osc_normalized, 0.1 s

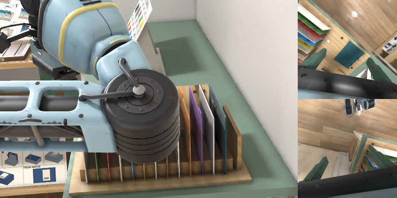R 323 -171 280, 0 0 -100, 0 100 0, 110. L 535 285 315, 0 0 -100, 0 100 0, 110. Base. Camera 61 -969 628, 45 81 -38, 86 -51 -5

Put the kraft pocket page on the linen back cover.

[0.000, 0.000, 0.000, 0.000, 0.000, 0.000, -1.00, 0.000, 0.000, 0.000, 0.000, 0.000, 0.000, -1.00, 0.041, 0.110, -0.037]
